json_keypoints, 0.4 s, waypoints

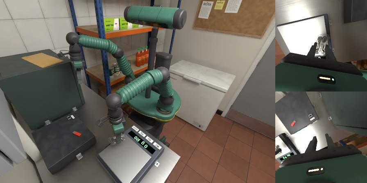R 496 -245 309, 10 -2 -99, -27 -96 -1, 36. L 532 176 135, -1 0 -100, -42 -91 0, 33. Base. Camera 779 517 742, -62 -53 -58, -67 74 4
{"right": {"points": [483.8, -242.7, 428.8, 503.0, -218.3, 309.6, 488.1, -272.0, 309.3]}, "left": {"points": [533.0, 176.2, 255.1, 521.2, 152.0, 135.2, 543.6, 200.2, 135.0]}, "base": [0.0, 0.0, 0.000]}

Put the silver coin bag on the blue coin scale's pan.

{"right": {"points": [484.2, -241.8, 429.0, 502.7, -217.7, 309.6, 488.4, -271.5, 309.5]}, "left": {"points": [550.9, 240.9, 235.9, 539.9, 217.8, 115.9, 561.1, 264.2, 115.9]}, "base": [0.1, 0.1, 0.000]}
